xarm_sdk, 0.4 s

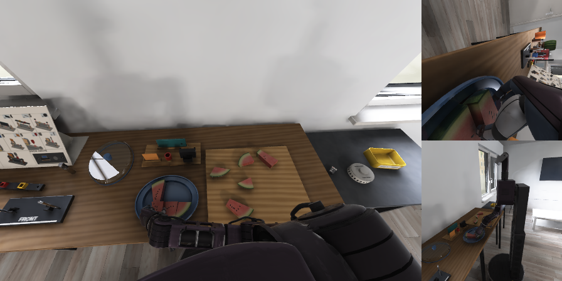R 321 138 42, 58 -26 -77, 18 96 -19, 26, tips 12 12 104, 13 64 105, 5 37 53, -9 36 47, -18 35 43. Base. Head -18 53. Camera 120 -24 699, 57 -19 -80, -31 -95 0
arm.set_servo_cartesian([320.9, 137.8, 41.8, -166.4, 37.2, 177.6])
arm.set_gripper_position(273)
arm.move_thumb(12.1, 12.1, 104.2)
arm.move_index(12.8, 63.7, 105.1)
arm.move_middle(5.3, 37.5, 53.1)
arm.move_ring(-8.9, 36.2, 47.2)
arm.move_little(-18.3, 35.1, 42.9)
base.move(0.0, 0.0, 0.0)
head.move(-18.1, 53.0)

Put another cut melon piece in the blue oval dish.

arm.set_servo_cartesian([321.7, 137.2, 39.6, -160.9, 36.6, 180.9])
arm.set_gripper_position(292)
arm.move_thumb(12.2, 9.9, 104.2)
arm.move_index(12.9, 66.0, 105.2)
arm.move_middle(5.3, 37.5, 53.0)
arm.move_ring(-9.1, 36.5, 47.0)
arm.move_little(-18.0, 35.1, 42.9)
base.move(0.0, -0.1, 0.0)
